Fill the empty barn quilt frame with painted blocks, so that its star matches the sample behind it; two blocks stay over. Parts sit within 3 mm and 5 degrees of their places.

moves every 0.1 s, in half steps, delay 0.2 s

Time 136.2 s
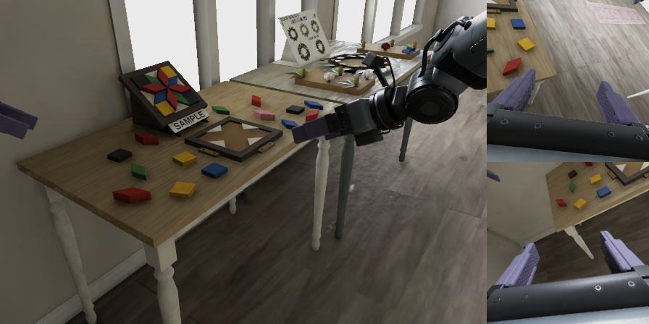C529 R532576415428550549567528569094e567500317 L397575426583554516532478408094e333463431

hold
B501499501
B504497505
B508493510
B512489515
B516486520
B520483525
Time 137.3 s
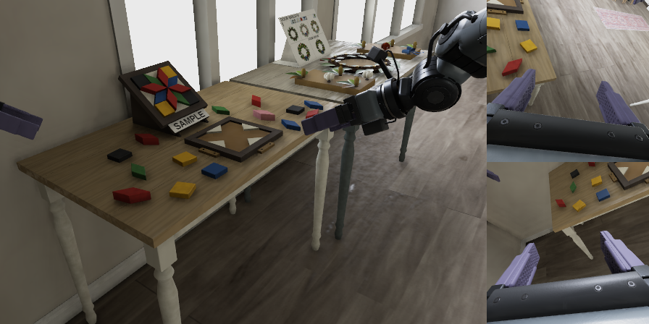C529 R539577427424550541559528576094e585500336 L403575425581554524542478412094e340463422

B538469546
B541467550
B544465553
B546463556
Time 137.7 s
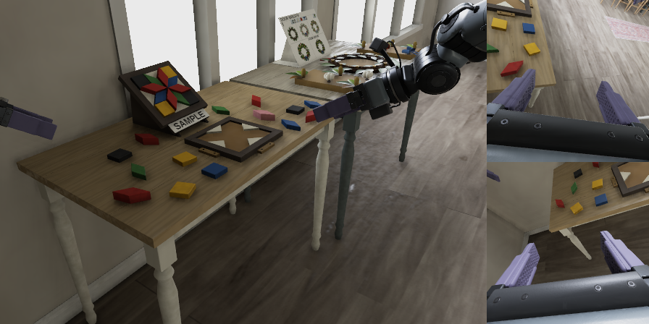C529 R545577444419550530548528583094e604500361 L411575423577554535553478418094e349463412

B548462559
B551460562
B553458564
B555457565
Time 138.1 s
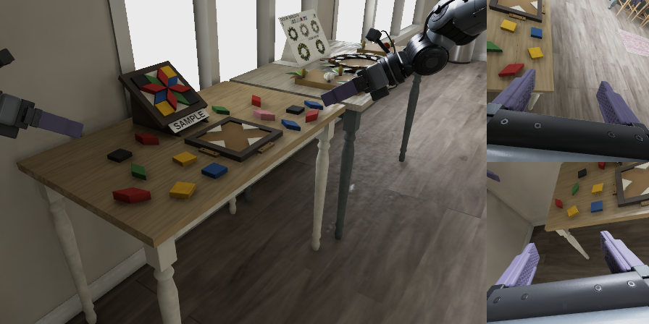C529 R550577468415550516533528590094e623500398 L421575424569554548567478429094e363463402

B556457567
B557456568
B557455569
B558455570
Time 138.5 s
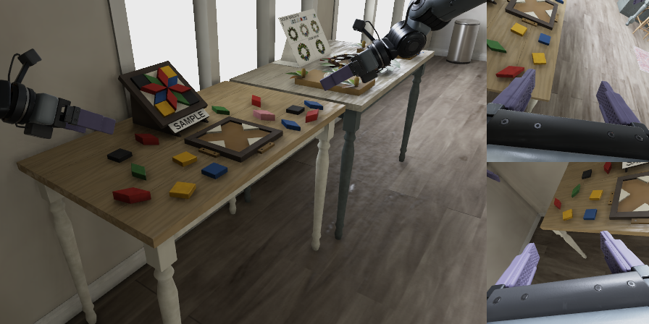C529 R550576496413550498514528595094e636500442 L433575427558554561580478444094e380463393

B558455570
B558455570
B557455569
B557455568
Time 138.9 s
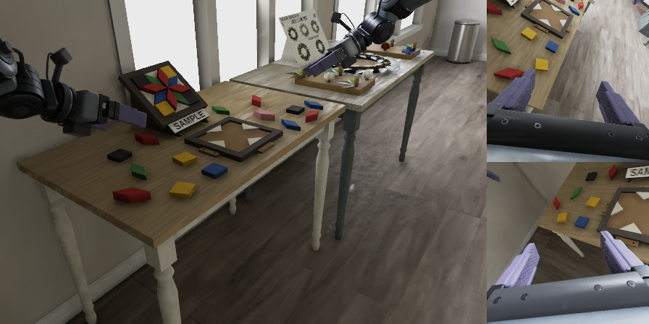C529 R545576525416550480494528596094e640500491 L445575432544554572590478462094e400463388

B556456567
B554458566
B552459564
B551460561
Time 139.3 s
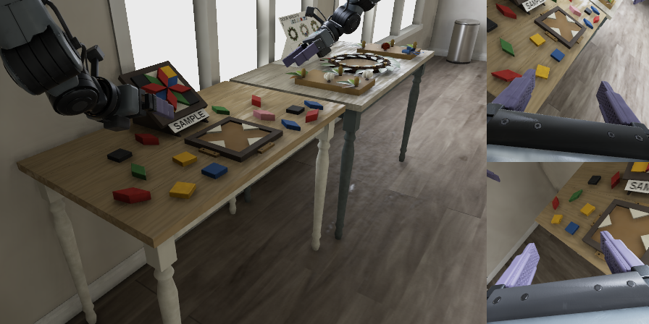C529 R534576551422550463474528592094e634500537 L455575440528554579596478482094e420463387

B549462558
B546464555
B542465552
B539467549
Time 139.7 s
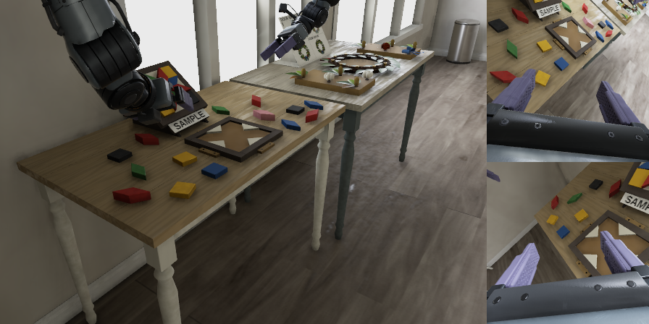C529 R519576572430550449457528586094e620500576 L462575448513554583597478499094e437463390

B537470546
B534473542
B530475537
B526478532
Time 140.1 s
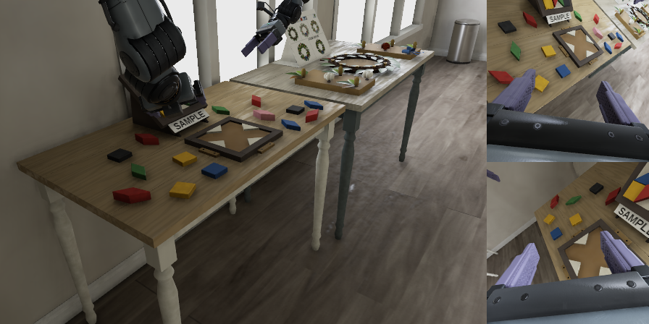C529 R505576586438550439445528579094e605500604 L467575456500554584596478514094e450463394

B523481528
B519484524
B515487519
B511490514
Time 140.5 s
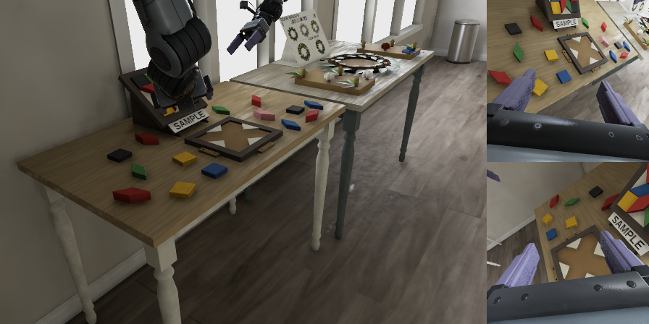C529 R494576595444550434438528573094e593500621 L469575461492554584595478523094e458463398

B507494509
hold
hold
hold
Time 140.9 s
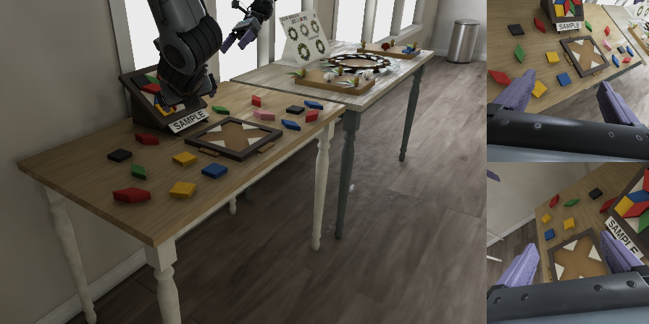C529 R490576598447550432435528571094e589500626 L470575463489554584594478527094e461463399

hold
hold
R500502500 L500502500
R500508500e500508500 L500508500e500508500
R500520500e500520500 L500520500e500520500
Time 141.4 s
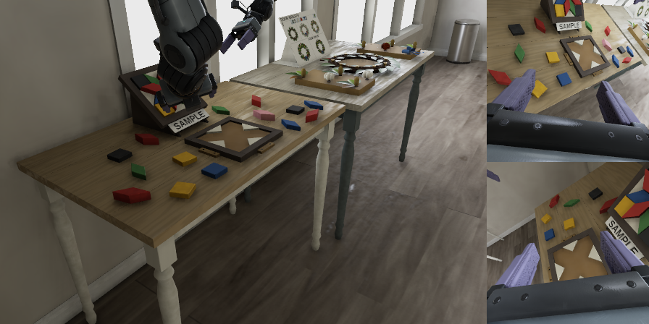C529 R490577597447550432435528571094e590500626 L470575463489554583594478526094e461464399

R500532500e500534500 L500532500e500532500
R500542500e500540500 L500542500e500542500
R500550500e496544498 L500550500e500550503
R500548500e496542498 L500548500e500548503
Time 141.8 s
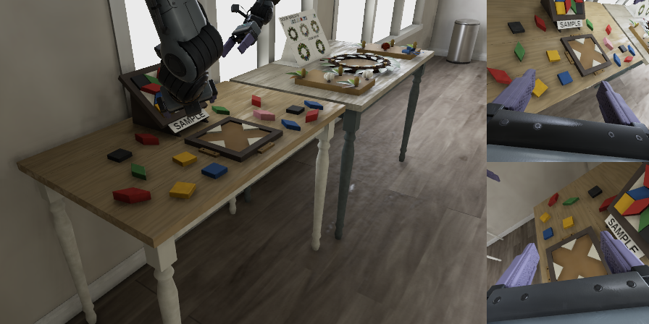C529 R490582597447550432435528571094e589507626 L470580463489554583594478527094e461470400

R500542500e499540498 L500542500e500542500
R500538500e500540500 L500540500e500538500
R500540500e500540500 L502540499e500540500
R500538500e501540502 L500538500e500538500
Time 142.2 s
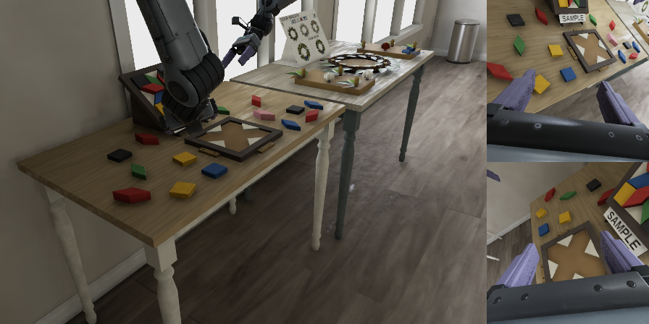C529 R490592597447550432435528571094e589516625 L470590463489554584594478526094e461481400

R500538500e501540502 L500538500e500538500
R500540500e500540500 L500540500e500540500
R500542500e499540498 L500542500e500542500
R500538500e500538500 L500538500e500538500
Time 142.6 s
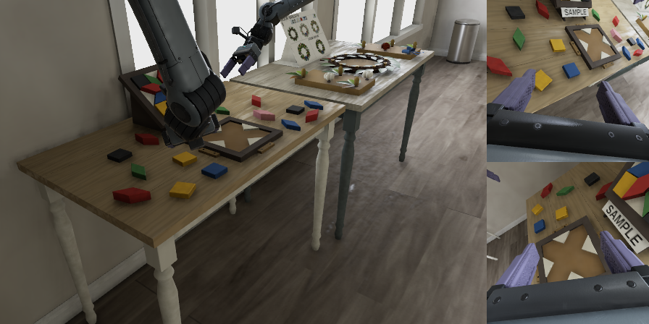C529 R490601597447550432435528571094e589525625 L470599463489554584594478526094e461489400

R500538500e501538502 L500536500e500536500
R500540500e500540500 L500540500e500538500
R500540500e500540500 L500540500e500540500
R500540500e500540500 L500540500e500540500
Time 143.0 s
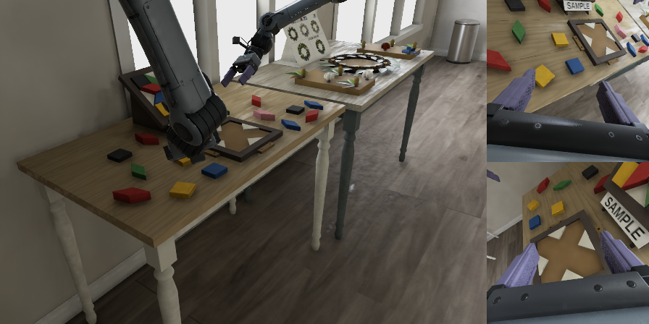C529 R490610597447550432435528571094e589533625 L470608463489554584594478527094e461498400

R500538500e500540500 L500538500e500538500
R500534500e501538502 L500536500e502534499
R500528500e505536503 L500528500e500526497
R501516502e505524503 L500516500e500516497
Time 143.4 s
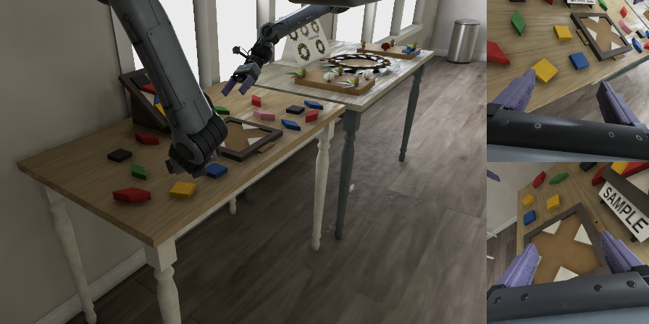C529 R490619597447550432435528571094e589542625 L470617463489554584594478526094e461507400

R500506500e501508502
Re498500501
hold
hold
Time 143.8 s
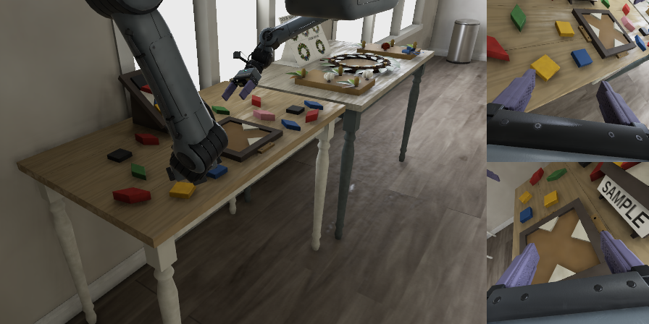C529 R490621597447550432435528571094e590545626 L470619463489554583594478527094e461508399

hold
R511504507502504496500 L489506509496500501500
R523508515504510489483 L477512522493500501466
R540514526507518481500 L461518541488502502500
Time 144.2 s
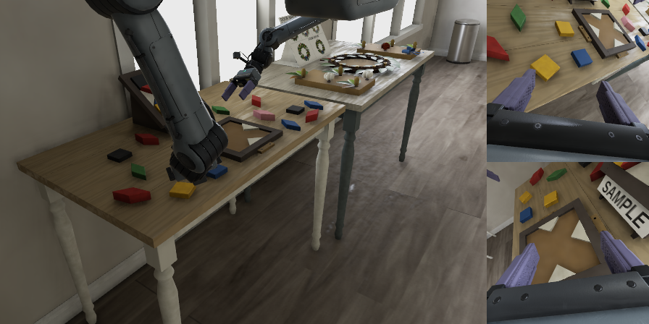C529 R491622598447551433436528572094e591545626 L469620463489555583594478527094e461508399

R555520535511526475500 L446522553481502503500
R567524540513532471500 L433526564477502504500
R574526545513536468500 L428530570477502504500
R577528548514538470500 L425530573476502502500
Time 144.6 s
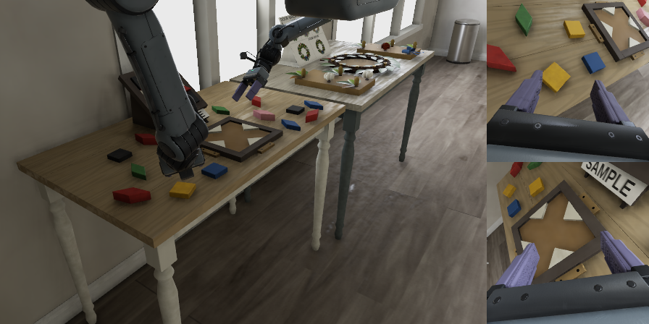C529 R502626605446565447456532584080e604542627 L458625474489565576595483528060e459507401

R577526548515540472500 L422530573474502503500
R578526547515542474500 L424530571474502503500
R578524550515544477500 L424530571473502502500
R578524550516544479500 L425530573473504502500e463542559
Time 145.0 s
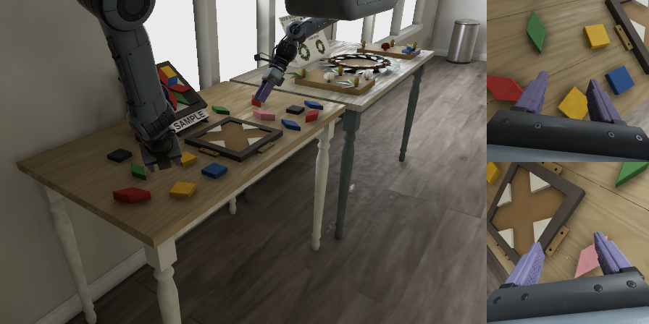C529 R519632615449581471491528596077e619537627 L441632491488577563595491529060e454514407

R578522550517544480500 L426528570476504502500e461542572
R579522548517546483500 L432522565477504501500
R578520547517546486500 L441516554480502501500
R573516543517542489500 L457516542484502503500
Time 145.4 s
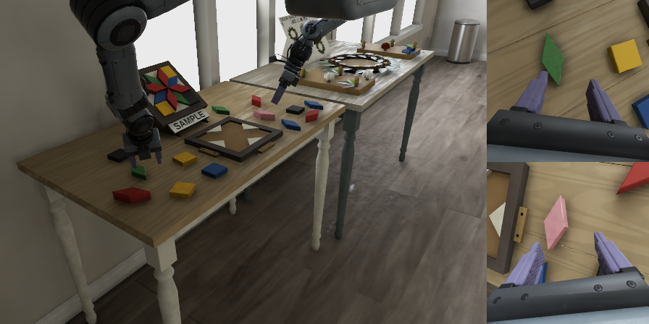C529 R537636626457590498528515595077e630532626 L425638506489587548596497527060e447523421

R562512537516536492500 L472516526488502502500
R549514527513528494500 L487510513494500499500
R531514518509518498500 L495504504
R515510508504508499500
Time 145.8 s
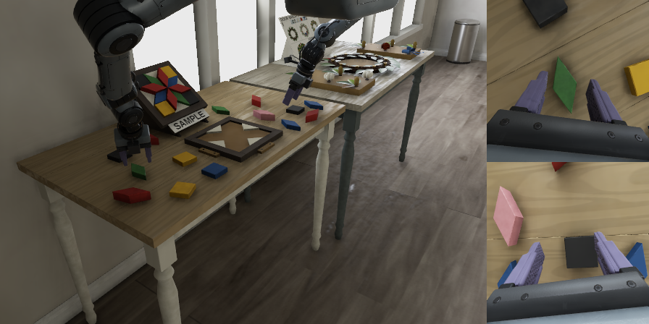C529 R550639635466592520553502584077e636529624 L418640513489591541596500526060e443527430

hold
L500500500
hold
hold
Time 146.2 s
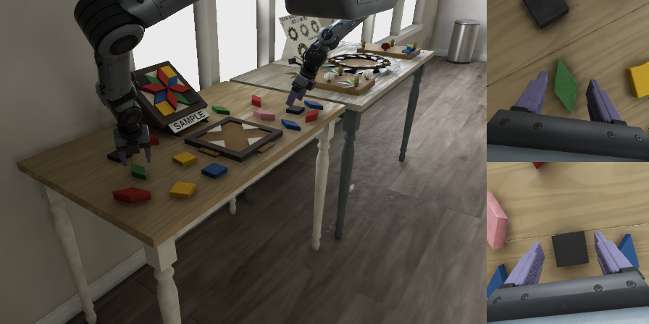C529 R552641636467592523557500582077e636529624 L418641513489591541596500527060e443527431

hold
R501512502
R501522502
R500524500
R500520500
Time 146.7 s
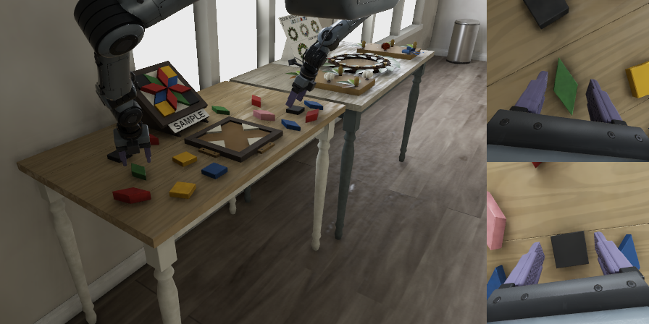C529 R552643636467592523556500583077e636531623 L418641513489591541596500527060e443527431

R500516500
R500512500500500500469
hold
hold
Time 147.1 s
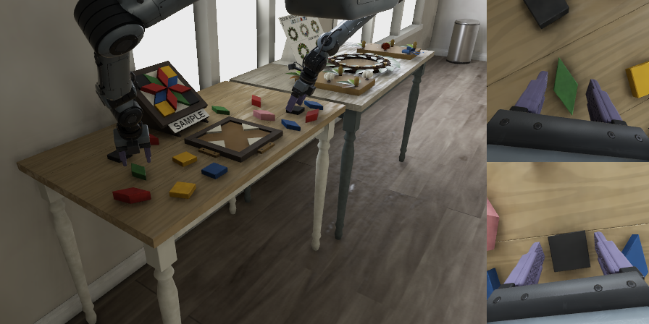C529 R552647636467592523556500583077e635533623 L418641513489591541596500527060e443527431

hold
hold
hold
R500496500
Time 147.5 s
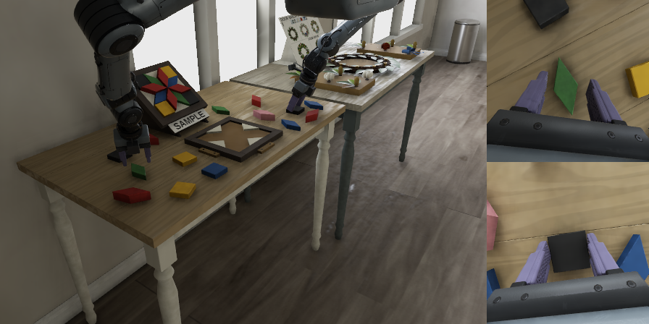C529 R552647636467592523556500583056e634533623 L418641513489591541596500527060e443527431

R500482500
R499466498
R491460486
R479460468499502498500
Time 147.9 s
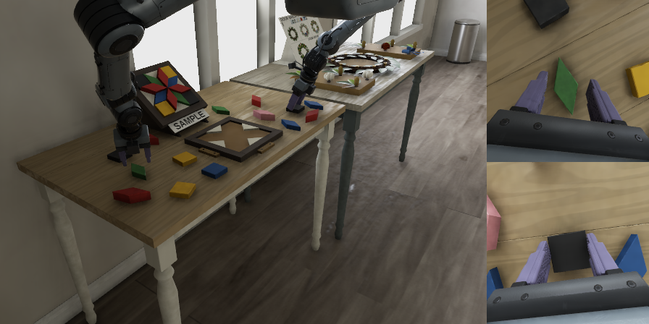C529 R552643636467592523556500583056e636531623 L418641513489591541596500527060e443527431

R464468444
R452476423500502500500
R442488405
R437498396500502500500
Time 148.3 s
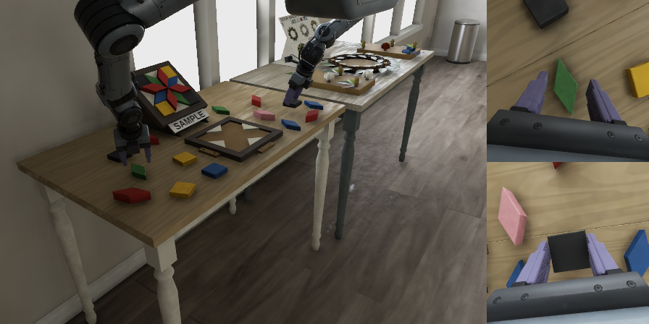C529 R545636624468592523558500582045e634532623 L418641513489591541596500527060e443527431

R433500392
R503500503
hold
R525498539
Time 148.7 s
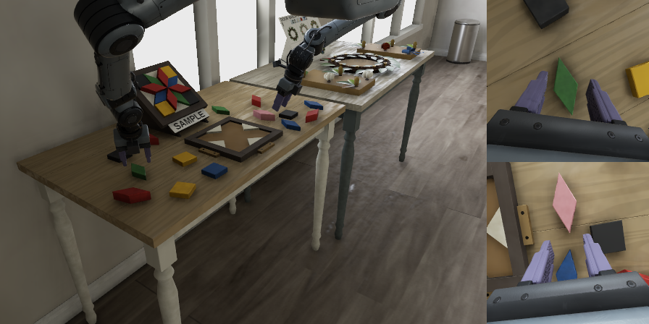C529 R535636609467592523558500581046e628541621 L417640511489591540596500527060e443527431

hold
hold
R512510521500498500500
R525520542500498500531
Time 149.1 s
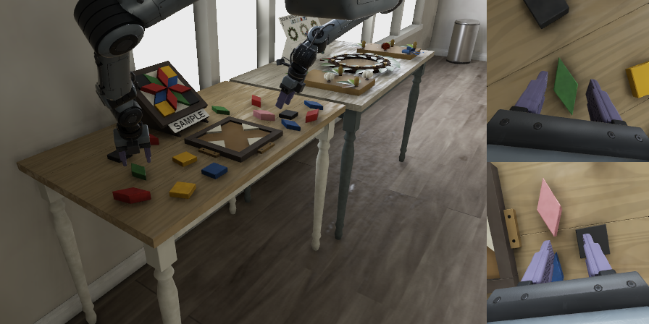C529 R538636613468592523558500581046e630539622 L418640512489591541596500527060e443527430

R526524546500498500500
R521522537
R514512523
R506504508
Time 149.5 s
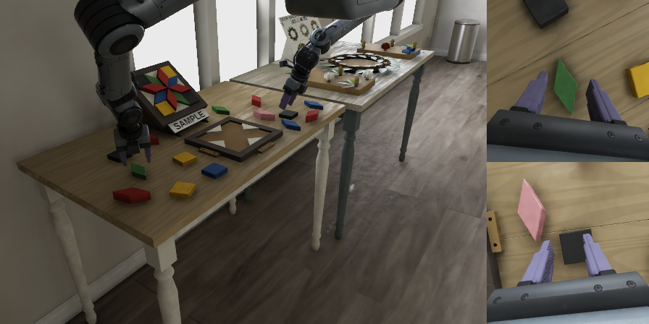C529 R543640622467592523557500582046e632536622 L418641513489591541596500527060e443527431

hold
hold
hold
hold
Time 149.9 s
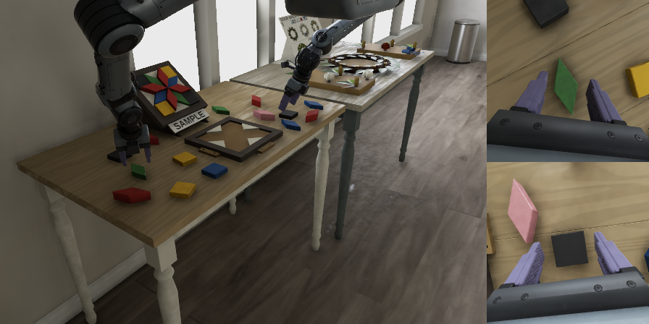C529 R544641623467592523557500582077e632536622 L418641513489591541596500527060e443527431

R500512500
R500522500499500498500
R499524498
R500520500
R502516499
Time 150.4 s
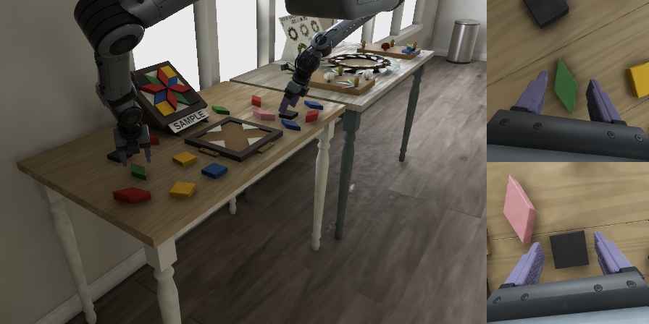C529 R544644623468592522557500582077e631538622 L418641512489591541596500527060e443527431

R502512499500500500469
hold
hold
hold
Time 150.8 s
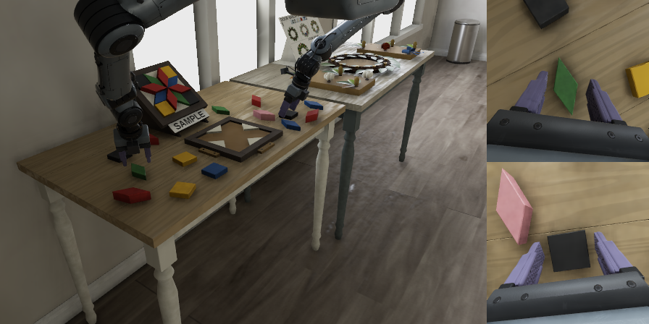C529 R544647623468592522557500582077e630539621 L418641513489591541596500527060e443527431

hold
hold
hold
hold
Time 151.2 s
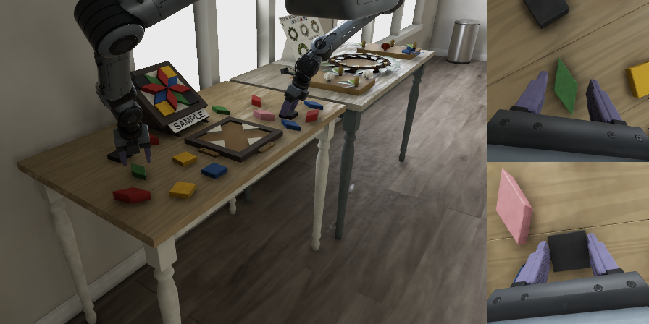C529 R544647623468592522557500582056e631539621 L418641513489591541596500527060e443527431

R498498501
R498482501
R499466498
R491460486
R482460469
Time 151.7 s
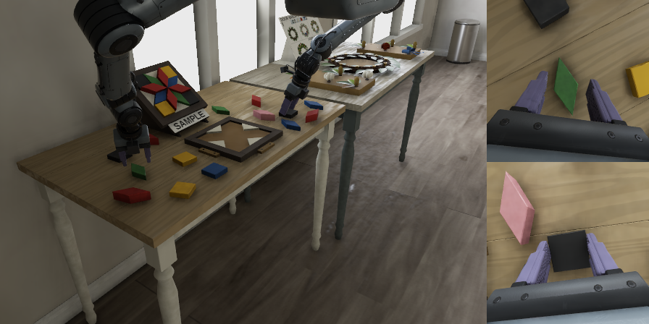C529 R544643623468592522557500582056e631537622 L418641513489591541596500527060e443527431

R467466444500502500500
R453476425
R443488407500502500500
R438496398500502500500
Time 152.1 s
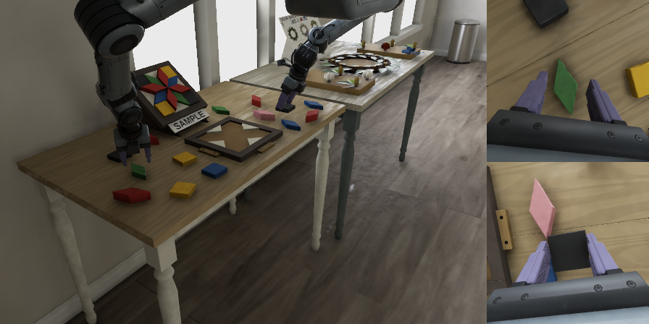C529 R537636612468592523558500582056e628541621 L418641513489591541596500527060e443527431

R436500395500502500500
R437502396500502500500
R442510405500502500500
R450518419500502500500
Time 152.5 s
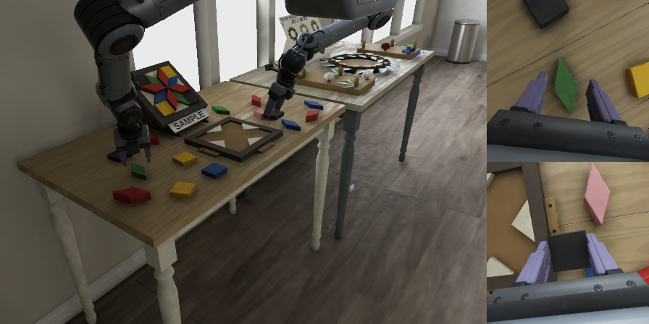C529 R523636589468592523559500581056e616555614 L418641513489591541596500527060e443527431

R463522440
R477522460
R489514481
hold
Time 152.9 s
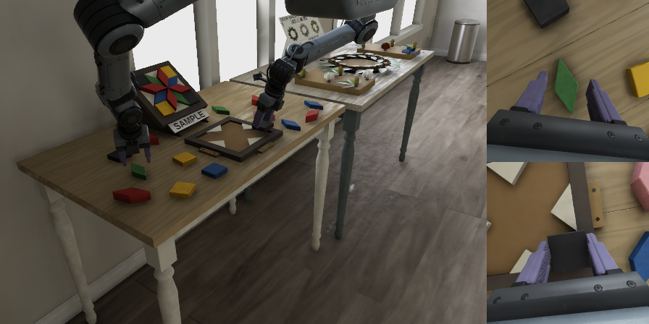C529 R515640575469592524560500580056e604563609 L418641512489591541596500527060e443527431

hold
hold
R500500500500502500500
R500502500 L500504500
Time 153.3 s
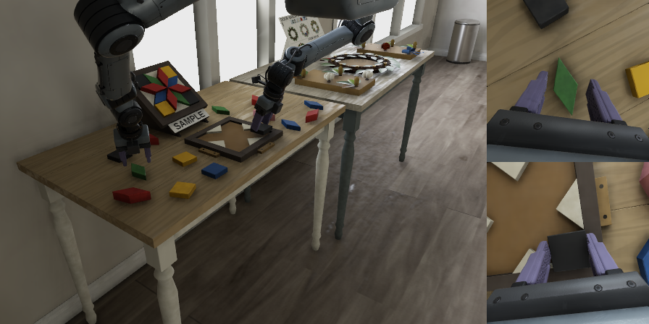C529 R514641574469592523560500580056e603563609 L418641513489591541596500527060e443527431

R500504500 L500510500
R500508500 L501512502
R500510500 L501510502
R498510501 L500508500
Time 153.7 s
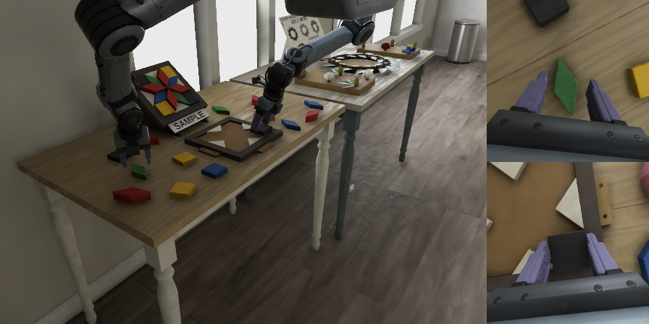C529 R514642574469592524560500580056e603563609 L418642513489591541596500527060e444528431

R500510500 L499508498
R500510500 L498510501
L498510501
L501510502
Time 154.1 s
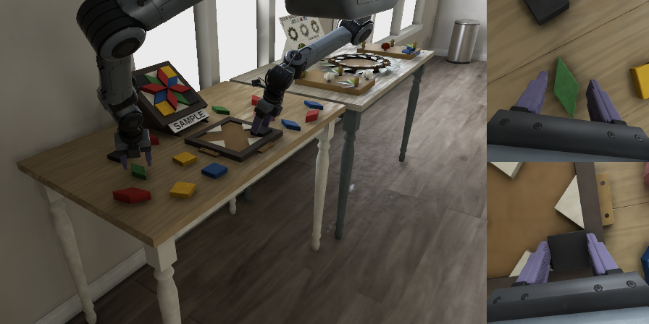C529 R514644574469592524560500580056e601563609 L418644513489591541596500527060e444529432

L502512499
L502510499
hold
hold
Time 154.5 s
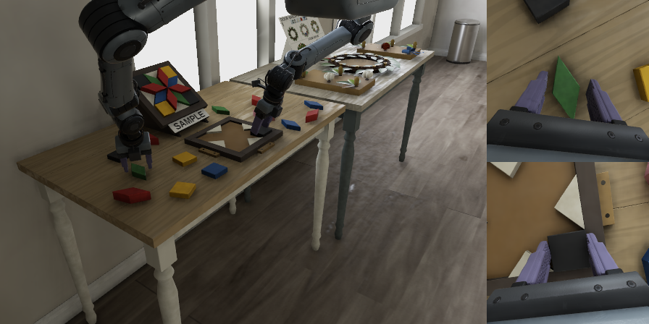C529 R514644574469592524560500580056e601563609 L418647513489591541596500527060e444531433

R500500500500500500515 L500500500500500500469
R500500500500500500511
hold
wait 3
R500498500 L500498500
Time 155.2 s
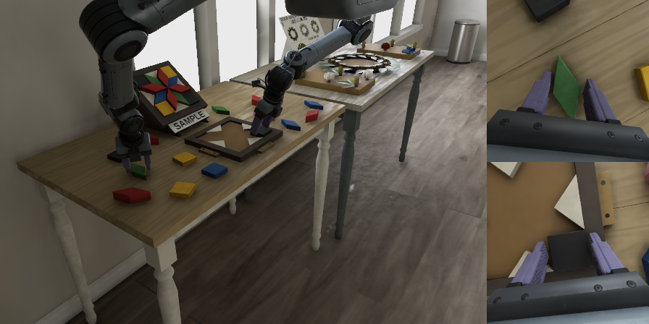C529 R514644575469592524560500580067e602563609 L418647513489591541596500527040e444531433

R500484500 L500484500
R501470502 L500468500
R510470512500504500500 L509460511500496500500
R520480527500506500493 L523460528500492500500
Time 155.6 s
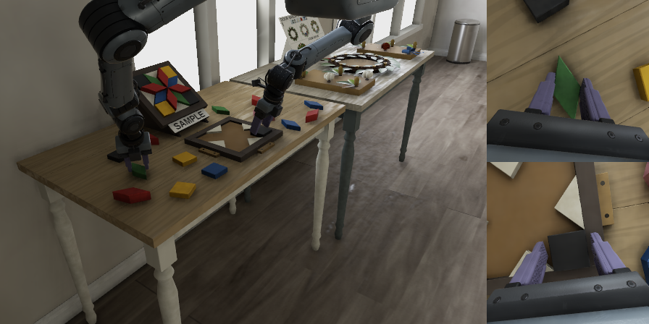C529 R514642574469592523560500580067e603563609 L418644513489591541596500527039e444529432

R538490549502510499500 L543466548500488500500
R552496569500516500500 L559474565500482500500
R565500581500518500500 L574486579500476500500
R574500592501520502500 L583496587500474500500
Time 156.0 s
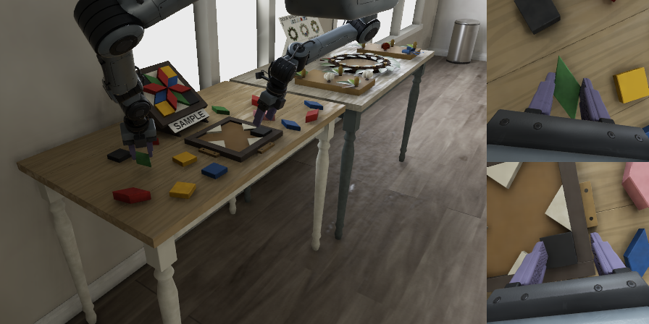C529 R520638582470592526565500576067e612559611 L425636520486591540594500534039e443529433

R577500595501522502500 L587500592500472500500
R577500595500522500500 L584500591500472500500
R574500592500522500500 L586500590500474500500e513554593
R574500595500522500500 L584500589500474500500
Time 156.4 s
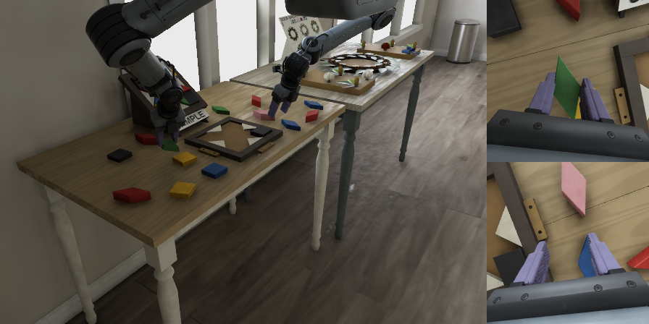C529 R536638602474592530576500565060e627547617 L443635539478591536585500552039e444540448

R577500595500522500500 L586500590500472500500
R577498595502520499500 L586502590500472500500
R575500593502520499500 L579508582498474501500
R574502592500522500500 L569518570498478501500
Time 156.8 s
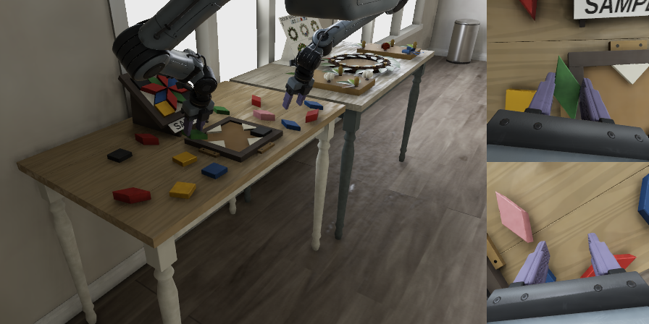C529 R553638623479592534586500551060e636534621 L462635559471591531573499569039e452553470

R569504586500520500500 L554524552500484500500
R562510574500516500500 L535522536500488500500
R545514554500512500500 L517514517
R528512537501510502500
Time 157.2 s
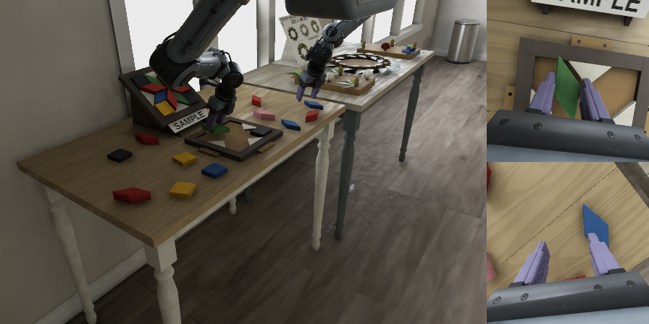C529 R569638642485592537593500537060e641525622 L475639573467591526562500579039e464560485

R514508520 L497500500
hold
L500500500
hold
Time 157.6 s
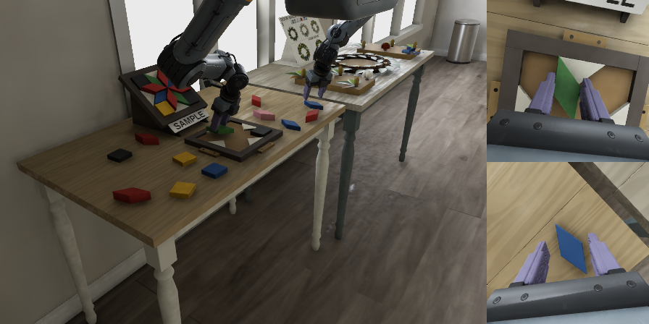C529 R575641649487591538595500532060e642524622 L476640574466591525560500580039e464560486

hold
R500504500 L500502500
R500508500 L500506500
R502512499 L500508500
R502510499 L500510500
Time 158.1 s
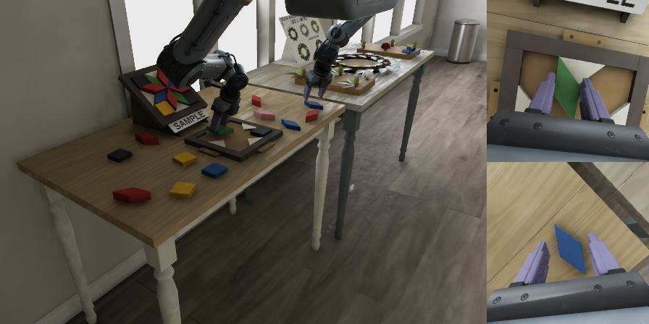C529 R575641649487591538595500532060e642525622 L477641574466591525560500580039e464560486

R502510499 L500510500
R500510500 L501510502502500499500
R500510500 L500510500
R500510500
